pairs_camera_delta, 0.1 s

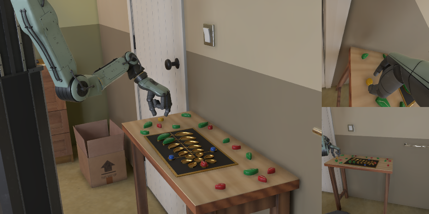R -3 24 1778, 6 96 29, 94 4 -33, 18, tips 20 30 149, 20 83 150, 8 52 90, -13 49 79. Base. Camera 575, -7 -96 -29

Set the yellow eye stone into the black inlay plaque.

position x=+1 y=+8 z=+5 rotation rx=-0.3 ry=-3.8 rz=-1.1 grip=-1 thumb thumb_x=+0 thumb_y=+0 thumb_z=+0 index index_x=-1 index_y=+0 index_z=-1 middle middle_x=+0 middle_y=+0 middle_z=-1 ring ring_x=+0 ring_y=+0 ring_z=+0 | base forward=+0 left=+0 turn_left=+0.0
